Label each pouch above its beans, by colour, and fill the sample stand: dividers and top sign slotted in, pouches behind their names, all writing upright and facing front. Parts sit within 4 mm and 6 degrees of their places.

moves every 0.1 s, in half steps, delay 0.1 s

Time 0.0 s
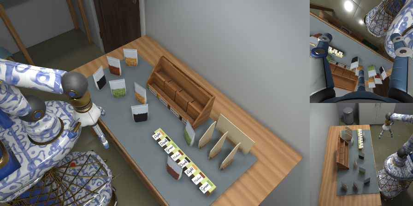C552 R442688366500600500432500574142t500418647i571541647m429541647e362612369

hold
R500494500
R500480500e500482500
R500464500e500464500
R500454500e500456500
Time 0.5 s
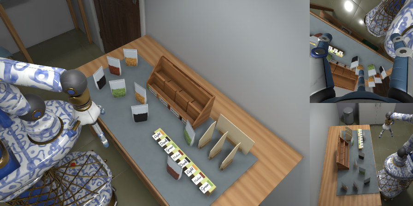C552 R442684366500600500432500574142t500418647i571541647m429541647e361609369

R500452500e500458500
R500456500e500460500
R500468500e502460501
R500486500e502472501
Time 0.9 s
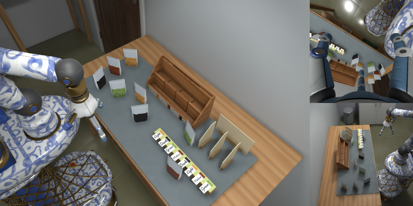C552 R442675366500600500432500574142t500418647i571541647m429541647e361602369

hold
hold
hold
hold
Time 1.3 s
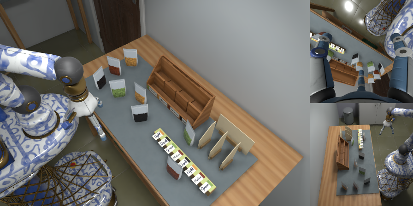C552 R442674366500600500432500574142t500418647i571541647m429541647e362598370

hold
R505496503498502499500
R519492515495506497500
R537490531490512493500e525486542
R558492550485516490500e539480566
